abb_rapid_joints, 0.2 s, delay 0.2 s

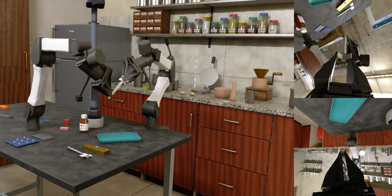R joints 42 17 74 70 38 -77, 286 51 212, -37 72 -58, -82 -55 -16, 11. L joints 37 -53 125 42 67 -47, 224 127 266, 42 -82 -38, 82 16 55, 32. Camera 1540 -62 412, -96 22 -16, 21 98 4
T_ROB_R: MoveAbsJ [42.5,16.5,73.8,69.8,38.4,-76.8], vmax, fine, tool0;
T_ROB_R: g_MoveTo 10.6;
T_ROB_L: MoveAbsJ [37.4,-52.6,125.4,41.8,66.7,-47.0], vmax, fine, tool0;
T_ROB_L: g_MoveTo 32.2;

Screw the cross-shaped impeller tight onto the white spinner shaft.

T_ROB_R: MoveAbsJ [42.5,16.5,73.8,69.8,38.3,-77.5], vmax, fine, tool0;
T_ROB_R: g_MoveTo 5.7;
T_ROB_L: MoveAbsJ [36.2,-46.0,117.9,56.8,62.3,-92.9], vmax, fine, tool0;
T_ROB_L: g_MoveTo 70.2;
